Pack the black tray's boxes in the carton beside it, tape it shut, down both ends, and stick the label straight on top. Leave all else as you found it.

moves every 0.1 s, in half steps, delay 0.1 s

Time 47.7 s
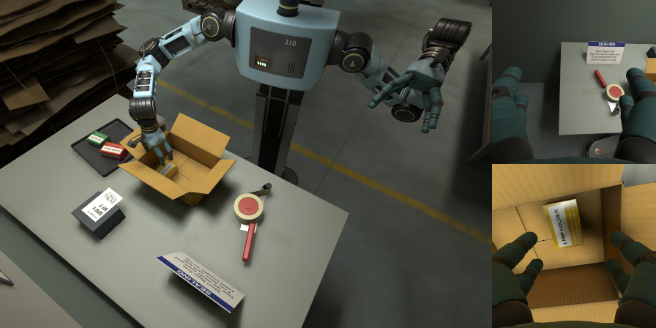C552 R417688413500600498434501575080t519452631i519548631m481548631r481452631e414634491 L592600367448553433419494558112t519566631i519434631m481434631r481566631e643641425

R378422541503572509500
R374442545503572514500e484448521
R372462549503570520500e487450521
R372476552504568524500
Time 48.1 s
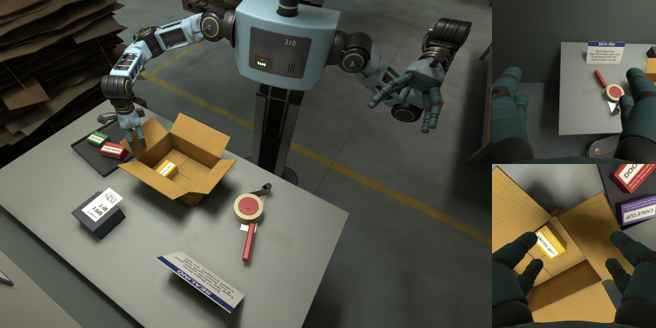C552 R397676419495600501469498595080t519452631i519548631m481548631r481452631e411625494 L592600367448553433419494558112t519566631i519434631m481434631r481566631e643641425

R375492558504566527500
R375502561502566531500e500488514
R375514566501566535500e514538511
R373526573500564537500e525578500
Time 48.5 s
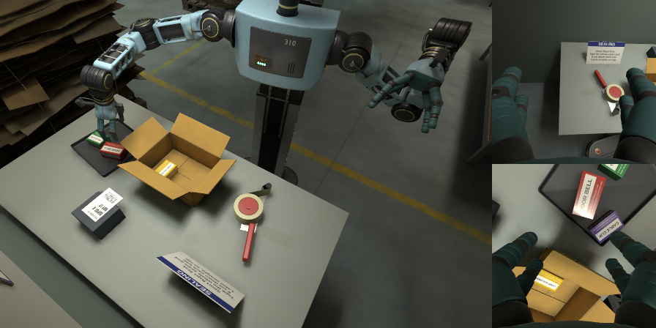C552 R376674428482598507507494600080t519452631i519548631m481548631r481452631e411623497 L592600367448553433419494558112t519566631i519434631m481434631r481566631e643641425

R376542585500556534500e530580505
R379554593500546528500e525562503
R393560591501530518500e524550502
R413562582e524550493
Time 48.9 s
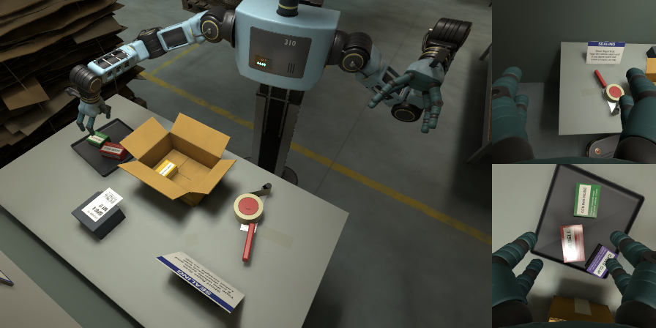C552 R355681441469594514538499592080t519452631i519548631m481548631r481452631e415634497 L592600367448553433419494558112t519566631i519434631m481434631r481566631e643641425

R441570560e523546489
R466578539
R481580521
R490572510
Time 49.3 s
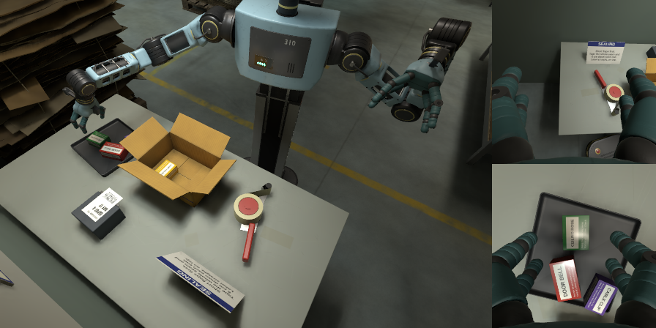C552 R345692451468593516542500591080t519452631i519548631m481548631r481452631e418640495 L592600367448553433419495558112t519566631i519434631m481434631r481566631e643640424

R496550504
hold
hold
hold
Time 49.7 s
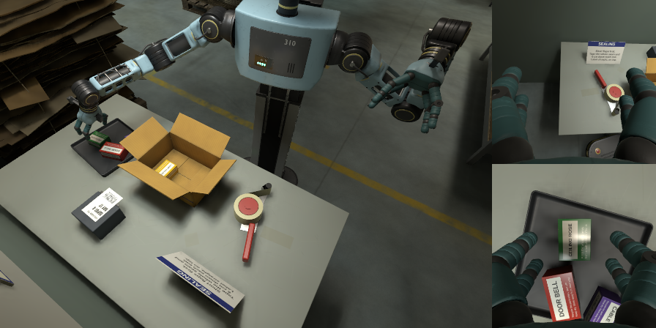C552 R344700451467593516542499591080t519452631i519548631m481548631r481452631e419642493 L592600367448553433419495558112t519566631i519434631m481434631r481566631e643640425

hold
R500520503500500503500
R499542504500502503500
R494570506
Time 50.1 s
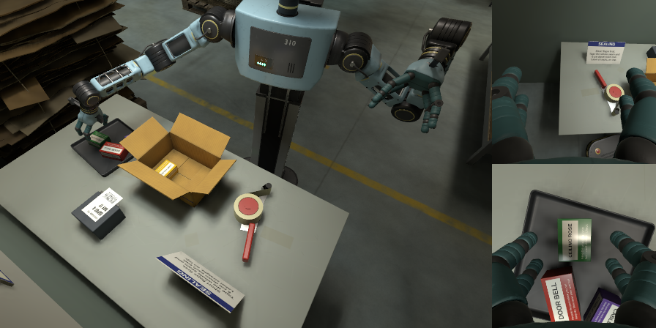C552 R344703452466593516542500591080t519452631i519548631m481548631r481452631e420643493 L592600367448553433419495558112t519566631i519434631m481434631r481566631e643640425

R493584507
R491582506
R494570506
R496544504
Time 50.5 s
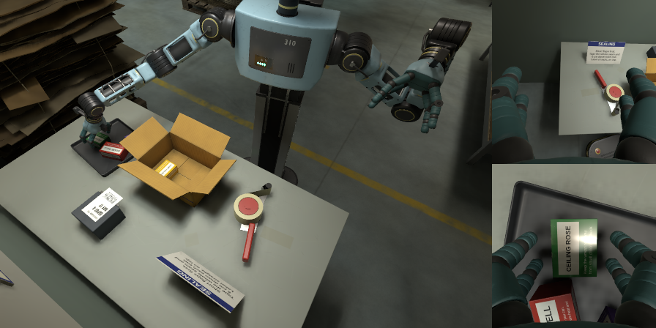C552 R342716452466593516543500590080t519452631i519548631m481548631r481452631e421646486 L592600367448553433419495558112t519566631i519434631m481434631r481566631e643640425

R500522503
hold
hold
hold
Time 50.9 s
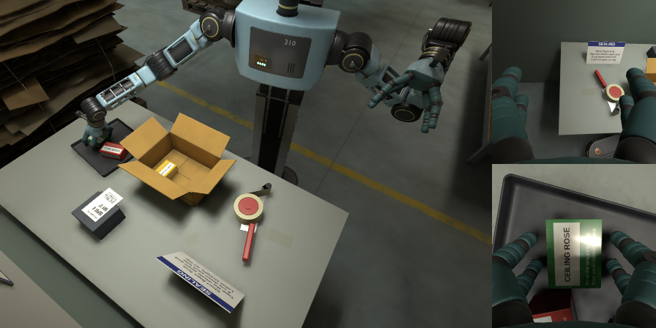C552 R342719453466593516543500590080t519452631i519548631m481548631r481452631e422647485 L592600367448553433419495558112t519566631i519434631m481434631r481566631e643641425

Rt500513500i500488500m500488500r500512500
Ri500487500
Rt500513500i500488500m500488500r500511500
Rt500505500i500495500m500495500r500505500
Rt500501500i500499500m500495500r500505500
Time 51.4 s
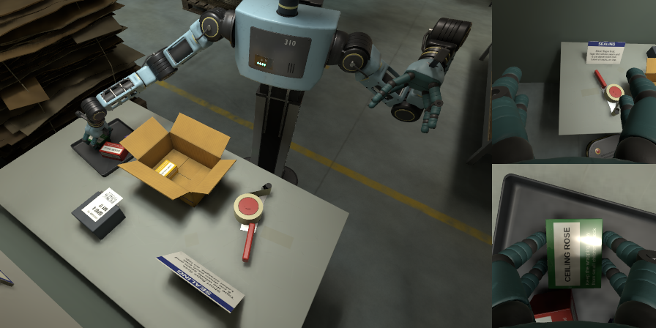C552 R342719453466593516543500590056t519465631i519537631m481537631r481463631e422647485 L592600367448553433419495558112t519566631i519434631m481434631r481566631e643640425

Rt500499500m500500499r500505500
Rt500504500i500494500m500495500
Rt500510499i500486498m500487498r500512498
Rt500514498i500479496m500478496r500520496
Rt500514497i500479495r500521495
Ri500479496
hold
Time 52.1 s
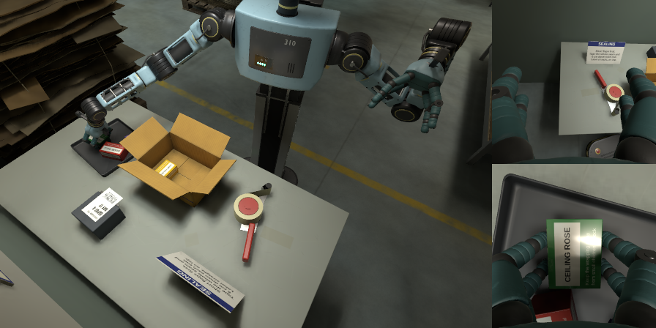C552 R342719453466593516543500590051t519467631i519535631m481535631r481467631e422647485 L592600367448553433419495558112t519566631i519434631m481434631r481566631e643640425

Rt500512498
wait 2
R501478501
R501454501499496501500
R501422496500482500500e488478548
R503398486500468500500e484468558
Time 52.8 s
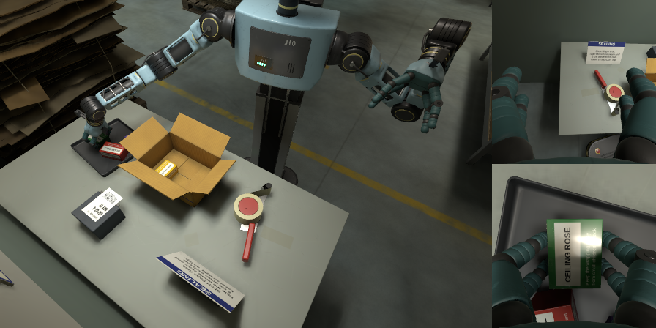C552 R342715453465592516542500591051t519467631i519535631m481535631r481467631e421646489 L592600367448553433419495558112t519566631i519434631m481434631r481566631e643641425

R509386469500454497500e482462551
R516384451500446497500e481462538
R522392437500442497500e484464524
R529400430500440497500e484468515
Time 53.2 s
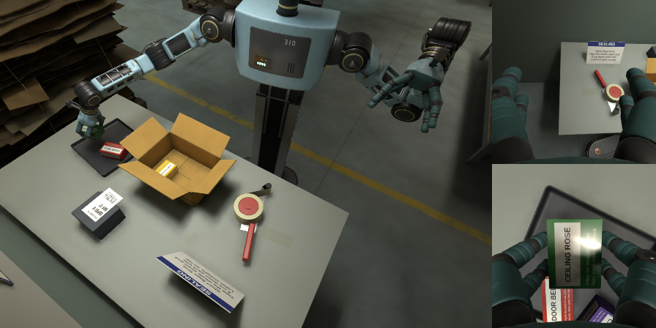C552 R343697447463593507518500598051t519467631i519535631m481535631r481467631e418640496 L592599367448553433419495558112t519566631i519434631m481434631r481566631e643640424

R538410427500440497500e487472510
R545420428497440497500e489476506
R553428431497440497500
R559438434497440497500
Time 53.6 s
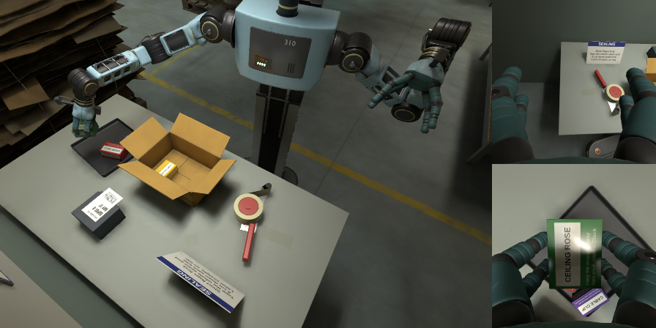C552 R349683434464593494484500599051t519467631i519535631m481535631r481467631e416636498 L592599367448553433419495558112t519566631i519434631m481434631r481566631e643640425

R566444436499440499500
R569452439499440499500
R574458442499440499500
R578464446497440497500
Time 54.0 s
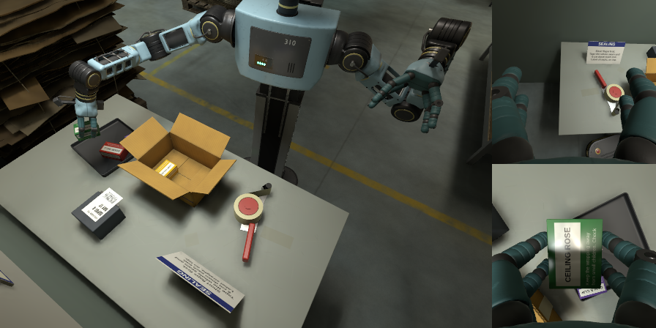C552 R359674424468593482452500588051t519467631i519535631m481535631r481467631e416634498 L592600367448553433419495558112t519566631i519434631m481434631r481566631e643640425

R583468450497440497500
R584474454497440497500e499496504
R588480459499440499500e499496504
R590486463497440500500e500498506
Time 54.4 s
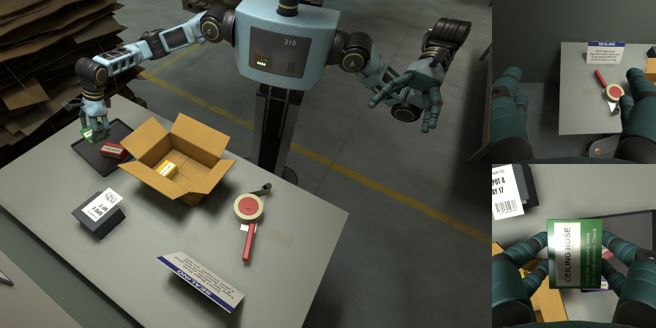C552 R373670415477593472426502567051t519467631i519535631m481535631r481467631e416633499 L592600367448553433419495558112t519566631i519434631m481434631r481566631e643640425

R591492467497440500500
R592496469497440497500
R594502473497440497500
R595506474499440499500
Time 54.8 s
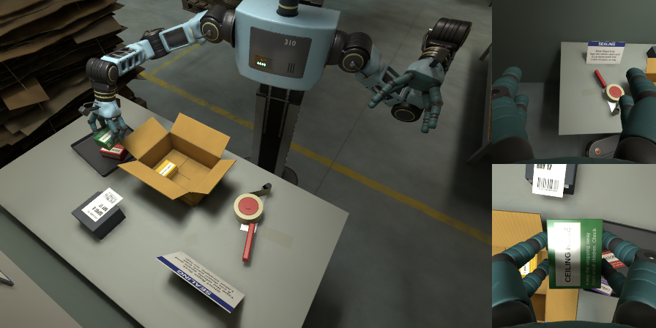C552 R388668409487593465408502539051t519467631i519535631m481535631r481467631e416634499 L592600367448553433419495558112t519566631i519434631m481434631r481566631e643640425

R596512479497440500500
R596516481497440500500
R596522484497440500500
R596528487499440499500
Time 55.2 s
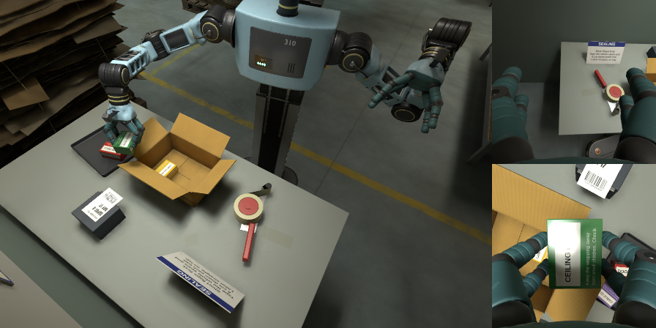C552 R404671405499593462400502506051t519467631i519535631m481535631r481467631e417636499 L592600367448553433419495558112t519566631i519434631m481434631r481566631e643640425

R598534488499440499500
R596538490497442500500
R595546494499442501500
R592554497499442501500
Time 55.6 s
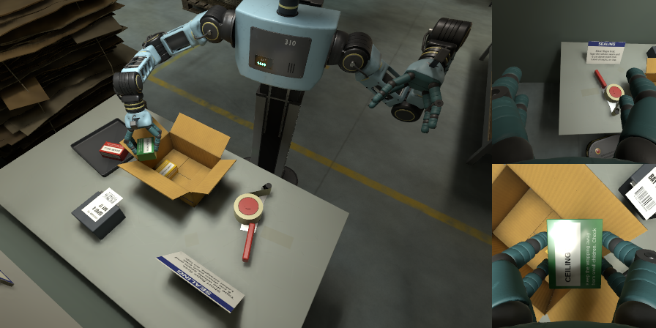C552 R420676403511592464404501472051t519467631i519535631m481535631r481467631e418638498 L592600367448553433419495558112t519566631i519434631m481434631r481566631e643640425

R588566498500440500500
R581578500499440501500
R569594502500442500500
R555606502499442501500
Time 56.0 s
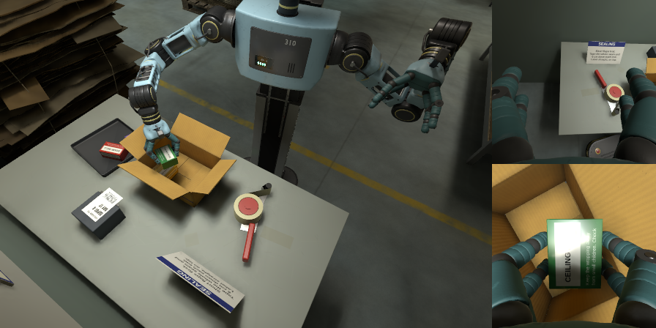C552 R434688402522593470419500442051t519467631i519535631m481535631r481467631e420643495 L592600367448553433419495558112t519566631i519434631m481434631r481566631e643640425

R535614502500446500500
R518614502499450501500
R506600503499464501500
R500580503499478501500
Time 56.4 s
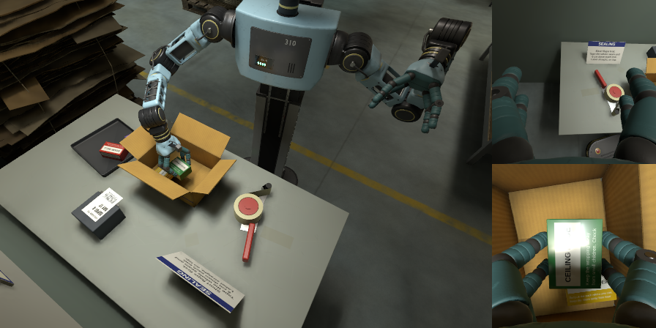C552 R440707402530593477440500420051t519467631i519535631m481535631r481467631e424649490 L592600367448553433419494558112t519566631i519434631m481434631r481566631e643640425

R500562503
R500548503
R500530503
hold
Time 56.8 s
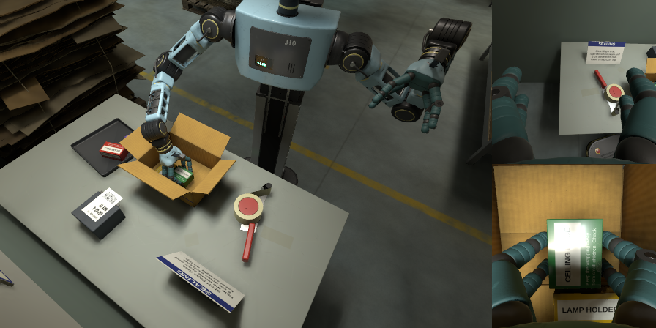C552 R440718402531593479446500416051t519467631i519535631m481535631r481467631e427652489 L592600367448553433419494558112t519566631i519434631m481434631r481566631e643641425

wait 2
Rt500509498i500484497m500484497r500514497
Rt500503500i500495500m500495500r500505500
Rt500499500i500501500m500501500r500499500
Rt500497500i500503500m500503500r500497500
Rt500495500i500505500m500505500r500495500
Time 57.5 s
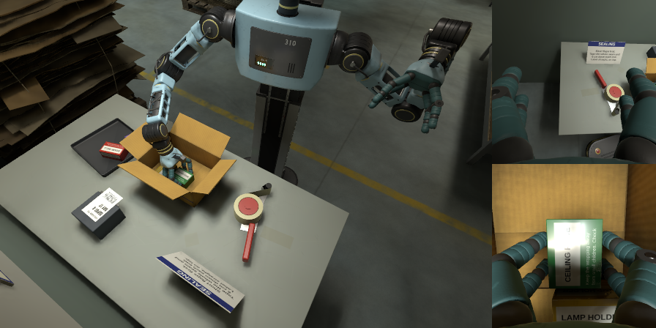C552 R440719402531593479445499416055t519465631i519536631m481536631r481465631e427652489 L592600367448553433419494558112t519566631i519434631m481434631r481566631e643641425

R500500500t500492500i500507500m500507500r500492500
Ri500505500m500505500r500494500
Rt500497500i500502500m500502500
Rr500499500
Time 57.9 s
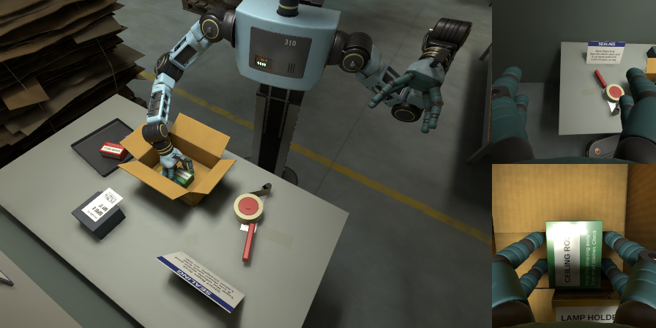C552 R440719402531593479445499416068t519458631i519542631m481542631r481458631e427652489 L592600367448553433419494558112t519566631i519434631m481434631r481566631e643640425

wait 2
R500478503t500488500i500512500m500512500r500488500
R500452503t500483500i500517500m500517500r500483500
R500416503499512499500
R497390506497526494500t500493500
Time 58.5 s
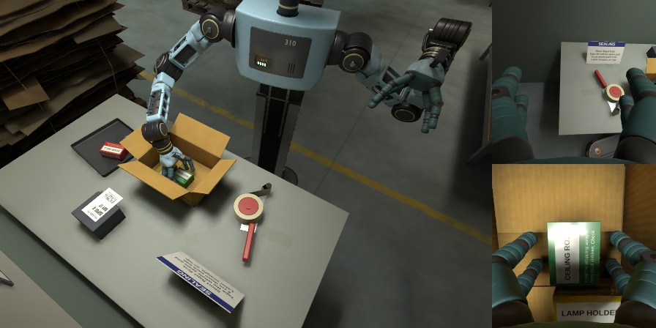C552 R440714402531593479445499417093t519445631i519554631m481553632r481447632e425650490 L592600367448553433419494558112t519566631i519434631m481434631r481566631e643641425

R480372511497542491500
R460368519494554489500
R436376532496562487500
R417388541496566487500
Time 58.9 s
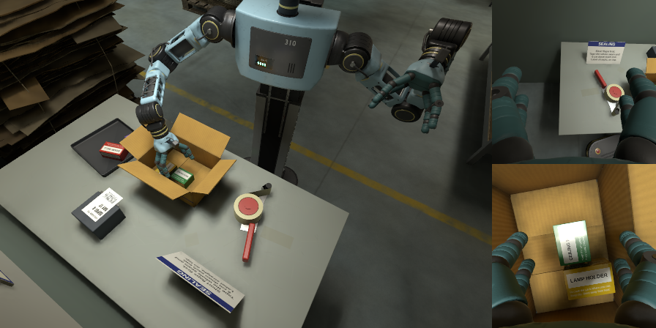C552 R437697403529591471430500429101t519441631i519558631m481559631r481442631e421644496 L592600367448553433419494558112t519566631i519434631m481434631r481566631e643641425

R407404551499568487500e499454576
R403416558499568487500e520484572
R403430570503570489500e537510567
R401442579504572490500e545520560
